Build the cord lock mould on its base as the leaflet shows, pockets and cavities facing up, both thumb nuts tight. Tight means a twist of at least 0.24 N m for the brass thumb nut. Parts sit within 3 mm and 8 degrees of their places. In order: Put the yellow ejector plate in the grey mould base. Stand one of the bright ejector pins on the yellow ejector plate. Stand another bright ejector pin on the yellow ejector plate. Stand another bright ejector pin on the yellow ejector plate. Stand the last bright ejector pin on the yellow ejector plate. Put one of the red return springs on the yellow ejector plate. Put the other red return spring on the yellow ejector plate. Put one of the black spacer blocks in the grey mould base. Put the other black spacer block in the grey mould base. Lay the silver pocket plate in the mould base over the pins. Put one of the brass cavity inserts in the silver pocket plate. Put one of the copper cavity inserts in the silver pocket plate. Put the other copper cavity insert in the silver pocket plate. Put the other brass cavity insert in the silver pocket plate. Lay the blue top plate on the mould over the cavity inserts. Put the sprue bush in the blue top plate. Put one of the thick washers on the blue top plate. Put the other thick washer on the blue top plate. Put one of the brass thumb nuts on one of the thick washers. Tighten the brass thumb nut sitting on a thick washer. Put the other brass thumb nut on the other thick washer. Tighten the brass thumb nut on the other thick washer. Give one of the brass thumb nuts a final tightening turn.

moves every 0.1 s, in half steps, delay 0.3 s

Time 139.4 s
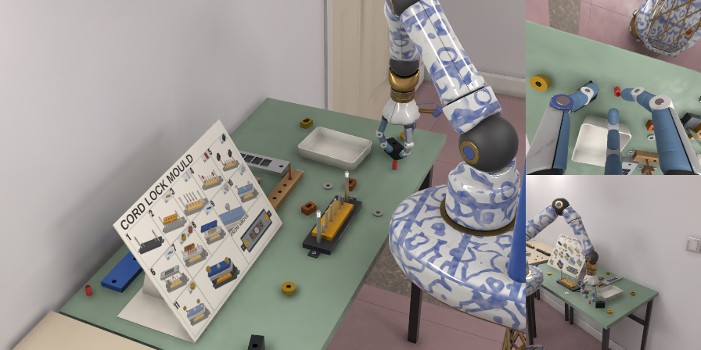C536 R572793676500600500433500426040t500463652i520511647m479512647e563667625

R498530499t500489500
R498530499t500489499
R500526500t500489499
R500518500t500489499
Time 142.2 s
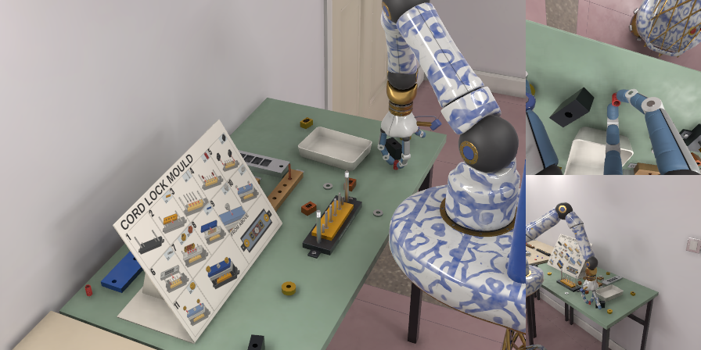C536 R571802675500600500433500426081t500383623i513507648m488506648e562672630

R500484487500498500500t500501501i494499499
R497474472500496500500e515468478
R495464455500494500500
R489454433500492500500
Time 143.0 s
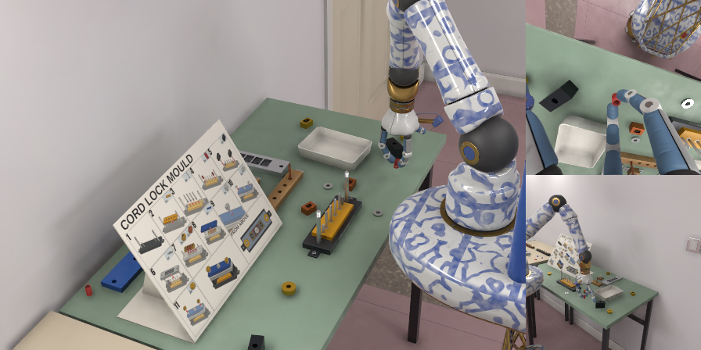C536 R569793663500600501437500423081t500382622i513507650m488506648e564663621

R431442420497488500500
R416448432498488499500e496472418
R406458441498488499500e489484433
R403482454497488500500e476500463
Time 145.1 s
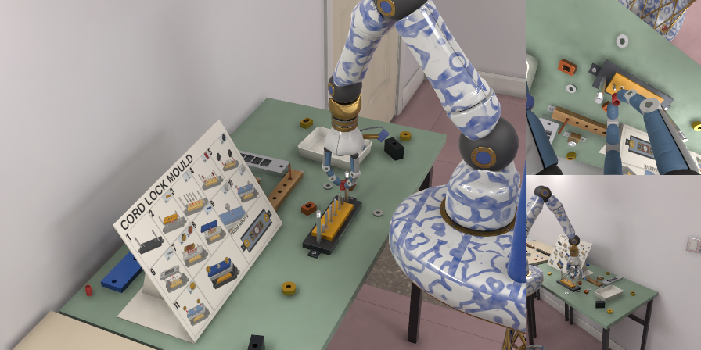C536 R532784631501600499454500411081t500382622i513507650m488506648e552653592

R498510499
hold
R500502500
R502504501
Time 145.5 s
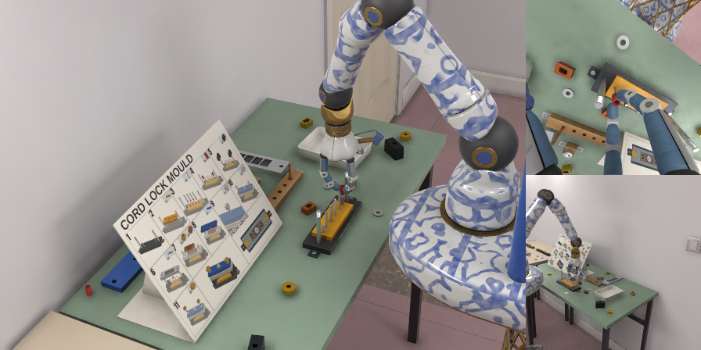C536 R532788632507600498454502411081t500382622i513507650m488506648e547657593

R502508501
R500508500
R500506500
hold
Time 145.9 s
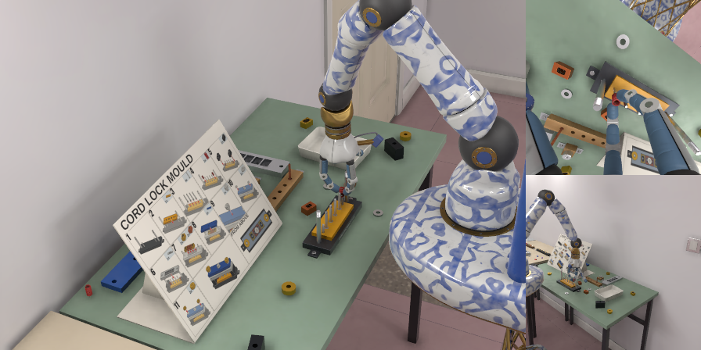C536 R531789632507600498454502411081t500382622i513507650m488506648e546658594

hold
hold
R500512500
R500524500
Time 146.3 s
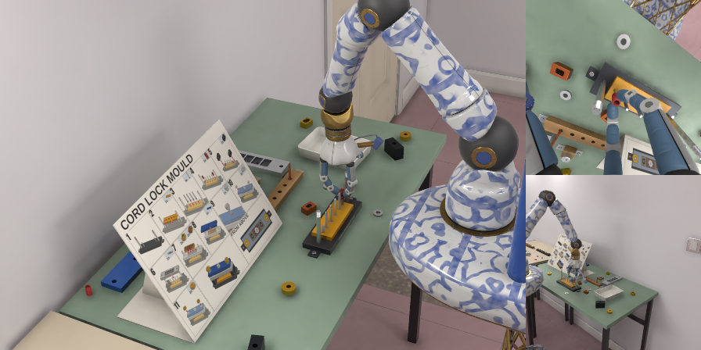C536 R531791632507600498454502411081t500382622i513507650m488506648e546659594

R500522500
R500514500
R500508500
R500506500
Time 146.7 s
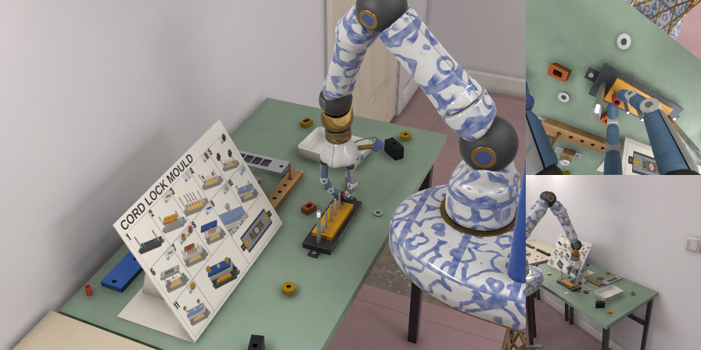C536 R531793632507600498454502411081t500382622i513507650m488506648e545660596

hold
hold
hold
Rt500498498i503502500m497502500
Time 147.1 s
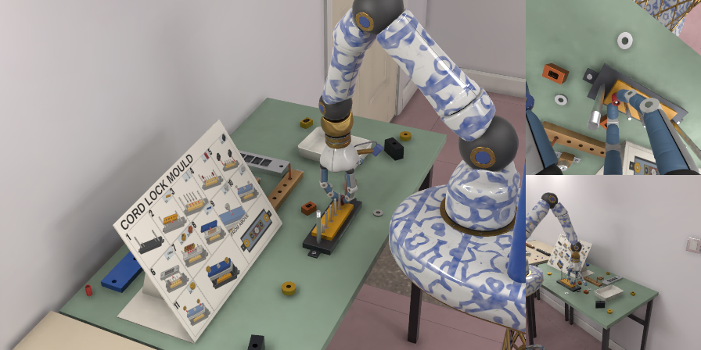C536 R531796632507600498454502411081t500382622i513507650m488505648e544661597

hold
Rt500499499i503502500m497502500
Rt500501501i503502500m497502500
Ri503502500m497502500
Ri503502500m497503500
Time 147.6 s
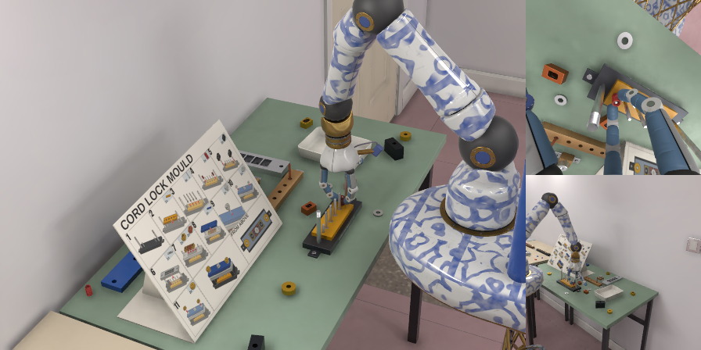C536 R532796632507600498454502411085t500381620i515508650m486507648e544662597

Rt500499499i503502499
Ri503502500m497503500
Ri503502499
Rt500500501i503502499m497502499
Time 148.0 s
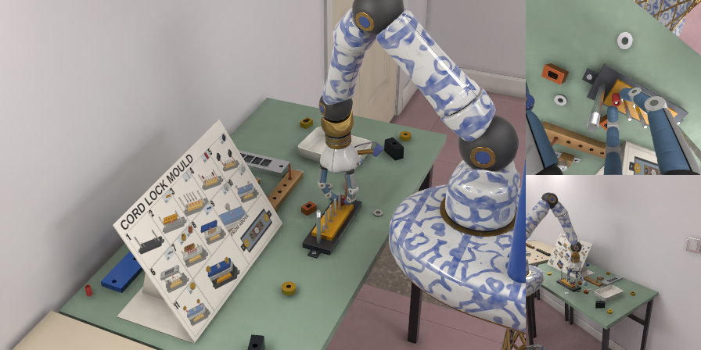C536 R532796632507600498454502411090t500382621i518510649m482510648e544662597

Ri503502499m497502499
hold
R500498500t500500499i500500499m499501499
R500488500t500501501
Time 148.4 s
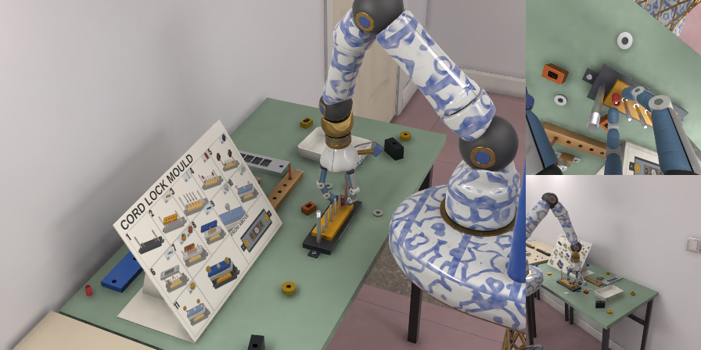C536 R532796632507600498454502411094t500384623i522512648m479512648e544662597

R498476499500502500500t500501501
R497456495500508500500t500501500e513478467
R493440487498518499500t500500499
R479434465500534500500t500498498
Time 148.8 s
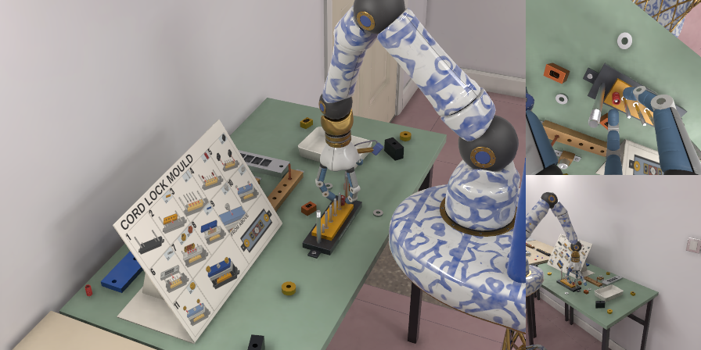C536 R531794632507600498454502411094t500385624i522512647m479512647e544661597

R465434444500550500500t500498499
R455434428500556500500t500498499
R453436424500556503500t500498498
R453438424500558503500t500495495
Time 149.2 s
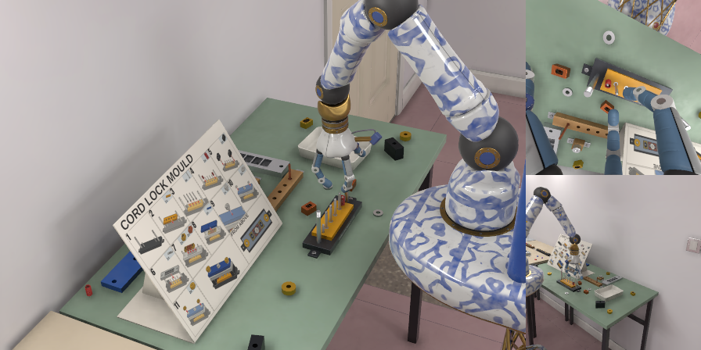C536 R527780625506600497434502425093t500386626i522512647m479513647e550653584

R454438423499558502500t500495494
R451440423500558500500e534484448
R451440423502560501500e531488451
R453442424502560501500t500498498
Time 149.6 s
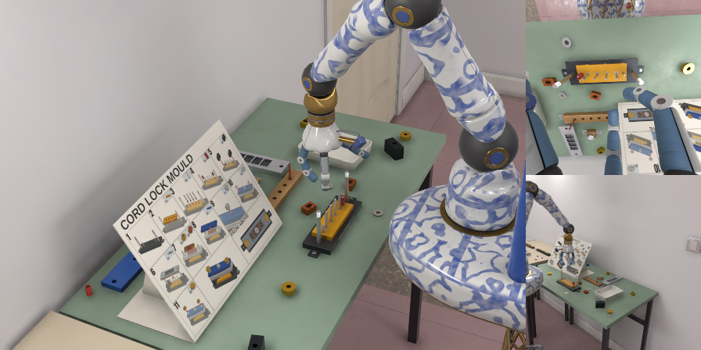C536 R517766609503600496409501459095t500383622i522512647m479513647e558647571

R454440423502562501500t500498498
R456442427502562501500
R456446430502560501500t500499499
R463454440500550500500
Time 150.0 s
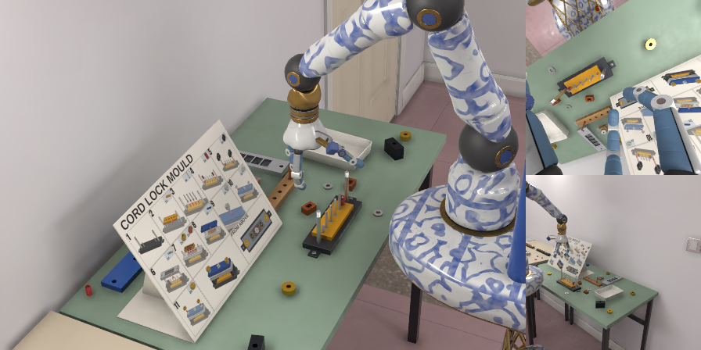C536 R508755594501600497400501496096t500382622i522512647m479513647e563645563

R470464451500540500500
R478474467502528501500t500501501
R486484479503516500500t500501501e499504482
R495492491e497504488
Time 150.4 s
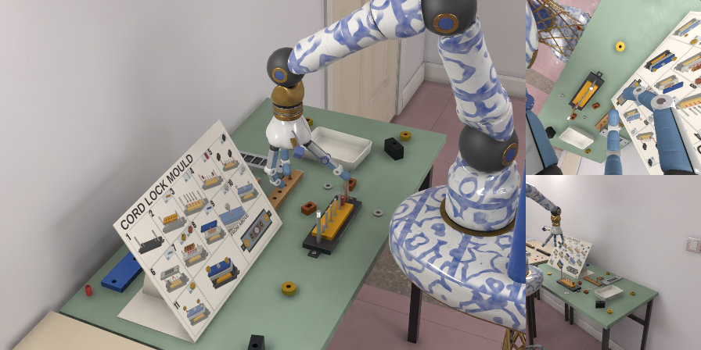C536 R499744581500600499407500536096t500381620i522512647m479513647e567644557

Rt500499499
hold
hold
Rt500500501
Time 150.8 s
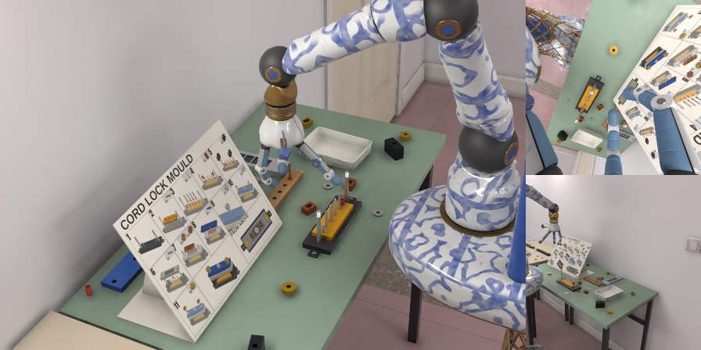C536 R496741577500600501411500546096t500382621i522512647m479513647e567645553

B505504500
B513511500
B522520500
B530528500
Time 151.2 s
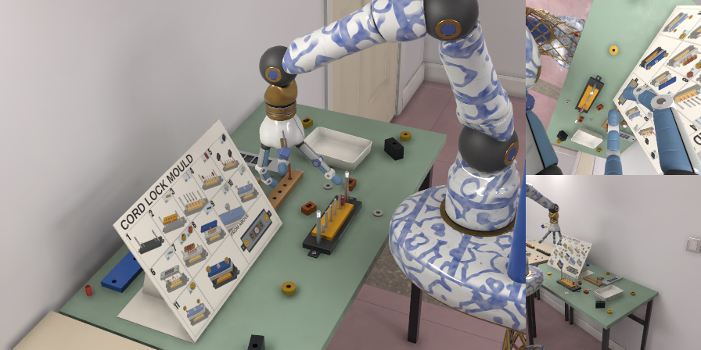C536 R496741577500600501411500546096t500381621i522512647m479513647e567645554

B536533500
B539536501
B542538501
B542538500
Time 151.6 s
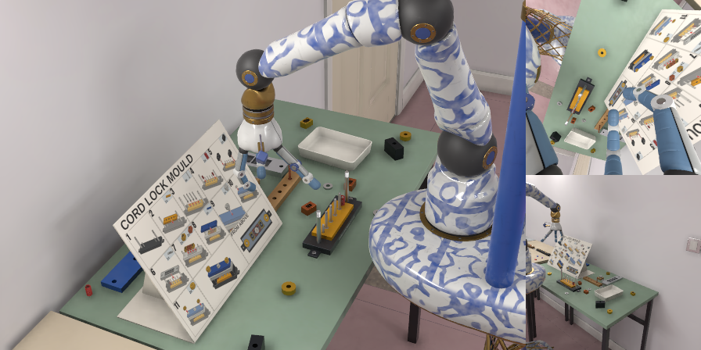C536 R483741573500600501411500546096t500382621i522512647m479513647e556645551

B540536500
B536533500
B530527500
B522521500
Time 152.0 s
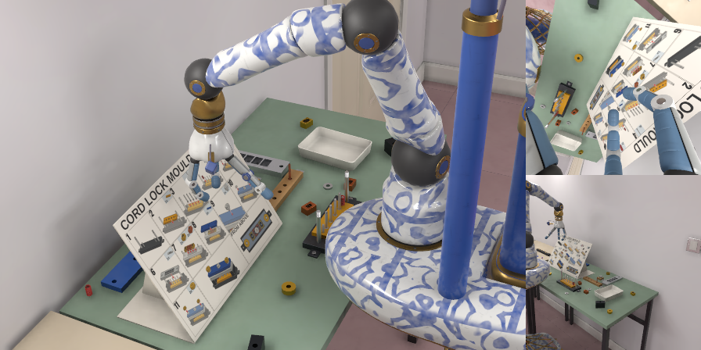C536 R457741566500600501411500545096t500382621i522512647m479513647e528645543

Rt500499499 B513512500
hold
hold
Rt500501501
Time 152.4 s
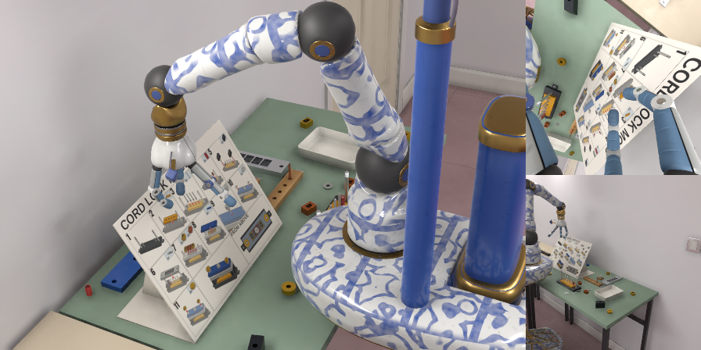C536 R444741562500600501411500545096t500382621i522512647m479513647e516645540

R498500499t500501501
hold
Rt500499499
hold
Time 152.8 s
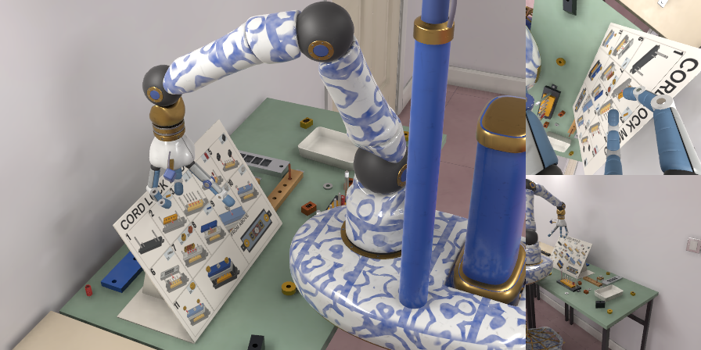C536 R444741563500600501411500545096t500382621i522512647m479513647e515645539

hold
R500490500t500500501
R498478496
R494460485
R489450469
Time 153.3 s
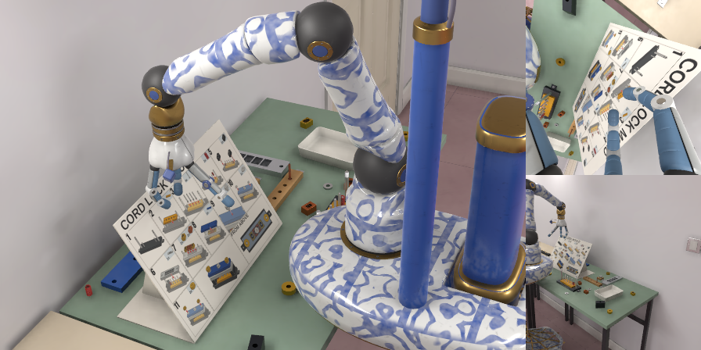C536 R444741562500600501411500545096t500381620i522512647m479513647e515645539

R474456439
R461476411
R451504398
R447526397e454538438
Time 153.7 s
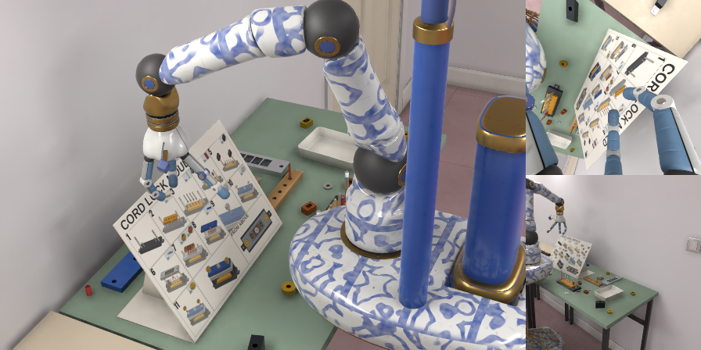C536 R442732557500600501411500545096t500382621i522512647m479513647e517644540

R443544401e447548435
R438558408t500499499
R433572424
R431582443
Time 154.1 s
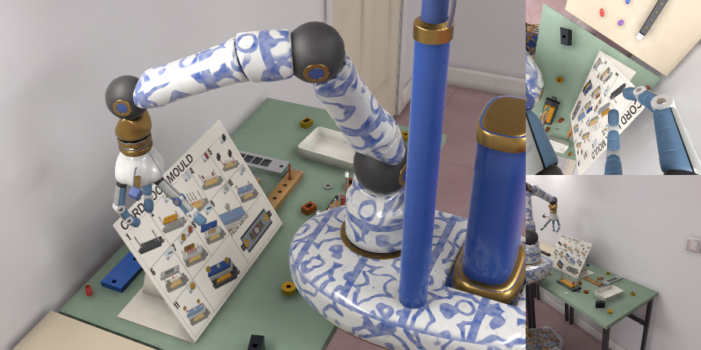C536 R431734536500600501411500546096t500382621i522512647m479513647e511649530

R426592467t500501501
R427596493t500501501
R430598524
R434598548t500499499e430574518
